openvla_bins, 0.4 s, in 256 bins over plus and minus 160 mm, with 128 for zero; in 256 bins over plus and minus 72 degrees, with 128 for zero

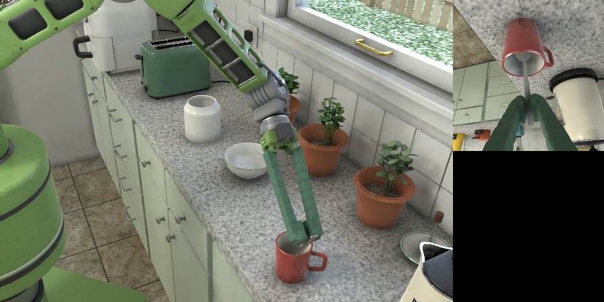R 157 162 882, 22 92 -32, 95 -13 28, 7. Camera 768, 1 -84 -54

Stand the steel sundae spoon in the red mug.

128 137 137 131 128 129 0
